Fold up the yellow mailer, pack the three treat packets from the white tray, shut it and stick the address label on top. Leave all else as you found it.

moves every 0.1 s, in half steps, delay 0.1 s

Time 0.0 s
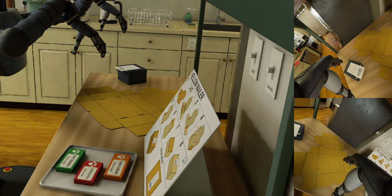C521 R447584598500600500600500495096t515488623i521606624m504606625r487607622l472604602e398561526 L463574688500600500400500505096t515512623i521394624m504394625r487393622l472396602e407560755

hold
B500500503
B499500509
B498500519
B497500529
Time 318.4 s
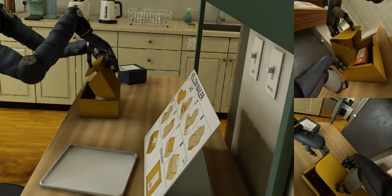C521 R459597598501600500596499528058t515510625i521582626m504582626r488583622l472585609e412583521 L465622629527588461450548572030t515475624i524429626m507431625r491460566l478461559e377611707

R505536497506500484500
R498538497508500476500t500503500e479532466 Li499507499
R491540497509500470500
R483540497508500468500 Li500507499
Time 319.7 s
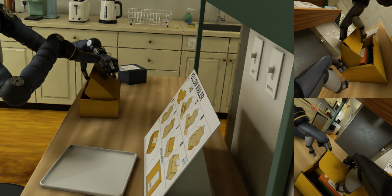C521 R455609597535593510589464526057t515511625i521583626m504582626r488583622l472585609e402597509 L465622629527588461450548572030t515475624i524430625m507431625r491460566l478461559e377611707

R492530496506500479500t499502500
R493528497507502481500t499502499i499497499 Li500510498
R492522498504502492500t498502499i499496499
R489510498496500515500
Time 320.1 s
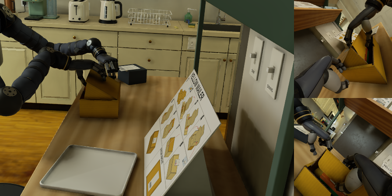C521 R453614597550586514582448524057t515512624i521584625m504583626r488583622l472585609e396605506 L465621629527588461450548572030t515475624i524430626m507431625r491460566l478461559e377611707

R484500498490500531500i500494500e527470511 Li499510498
R478494500488500537500m500497499
R471492500490500536500i500493500 L499516498
R464492500490500536500m500496499 L499496498i499510498
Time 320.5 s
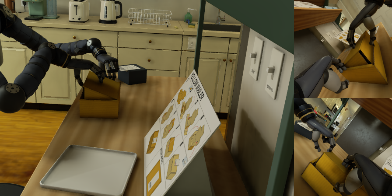C521 R448615596531595509591467526056t514513624i521583625m504584625r488583622l472585609e401600509 L465621629527588461450548572029t515475624i524431626m507431625r491460566l478461559e377611707

R463500498491500530500t501499501 L499470506505502504500i499510498
R470514498494500521500t501498501i500497501m500499501 L500442522
R478526500496498512500 L498432537502498499500i500495501
R487532502497498507500m500501500 L497446545502494499500i501492501
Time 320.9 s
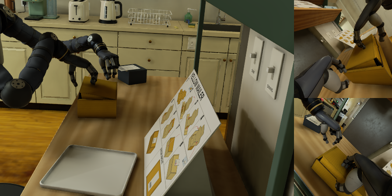C521 R441615596514599504595485527054t515512624i521580625m504581625r488583622l472585609e402599511 L466615631525589462450546573024t515475624i523440624m507431625r491460566l478461559e379607708

R493532500499500506500i501499500 L497466550500486500500i501492501
R497530499i501500500 L497486550499470498500
R497526499 L496496548499460496500
R497526499i501501500 L497500545499456496500
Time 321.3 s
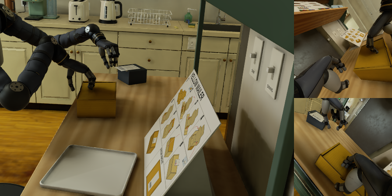C521 R439620596511599504595488528055t515511625i521580625m504582625r488583622l472585609e401601511 L465607641531589466441546567029t515475624i524432625m507431625r491460566l478461559e374602715

R500526500m500500501 L501502545499456496500
Ri501500500m500499501 L503504544499456496500
Rm500499501 L502502547499456496500
L502500547499456496500
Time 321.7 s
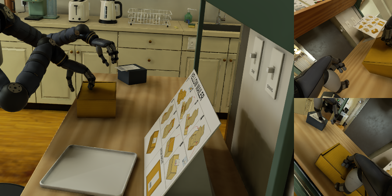C521 R439621596513599505595486528056t515511625i521581625m504583624r488583622l472585609e400602510 L464606653545587480423549541029t515475624i524431625m507431625r491460566l478461559e364604719

L505500543499454496500
Ri501501501m500498502 L505502540501454497500
L505502540501454497500
L506504537498454497500
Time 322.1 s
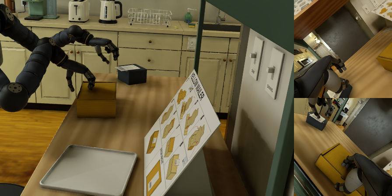C521 R439621596513599504595486528056t515511625i521581625m504583624r488583622l472585609e400602510 L464606662552585494416552516029t515475624i524431625m507431625r491460566l478461559e362610716

Ri502502501 L505504533498456497500
L507504529501456497500
Ri502503500 L507504524501454497500
L507506517501454497500
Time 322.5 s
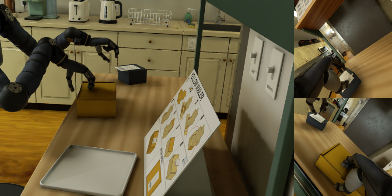C521 R439620596514599504595486528056t515511625i521581626m504583625r488583622l472585609e400602510 L465606670554583510418555487029t515475624i524431625m507431625r491460566l478461559e364618708

L508506512501456497500
Rm500498502 L506506506502458496500
Rm500498502 L502518499507466488500
Ri500502500 L496546493515482476500e468524488
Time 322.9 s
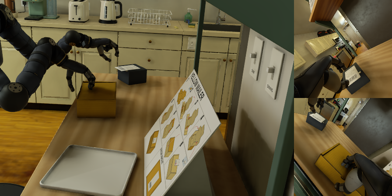C521 R439621596514599504595486528056t515511625i522582625m504583625r488583622l472585609e400602511 L465606674551581530431559459029t515475624i524431625m507431625r491460566l478461559e371626694

Re502498499 L493570493522494468500e436524509
L498576497523500466500e436520509
L506564501520502472500
Ri499501500 L507536500512502485500
